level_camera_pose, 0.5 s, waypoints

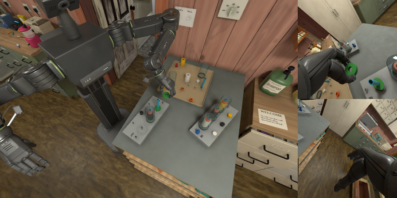R -401 477 110, 0 100 0, 75 0 -67, 81, tips 13 -10 103, 18 89 104, 3 90 105, -11 90 102, -24 88 86. L 76 598 454, 0 100 0, -86 0 51, 32, tips 13 -14 104, 20 -59 105, 5 -59 105, -9 -35 47, -18 -35 43. Base. Camera 1651, -3 81 58, 100 4 0
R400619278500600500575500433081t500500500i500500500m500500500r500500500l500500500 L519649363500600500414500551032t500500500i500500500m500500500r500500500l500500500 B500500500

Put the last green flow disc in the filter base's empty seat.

R399619277500600500575500433081 L489653335499600500423499564017t501487498i499507499m500505499
